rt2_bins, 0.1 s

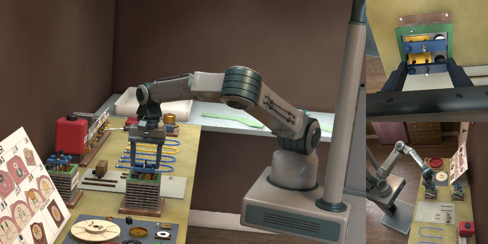R 497 175 962, 0 0 -100, 96 28 0, 67. Base. Camera -163 1778 1533, 31 -92 -24, -94 -34 8

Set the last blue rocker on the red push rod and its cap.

0 128 128 128 128 128 128 69 128 128 128
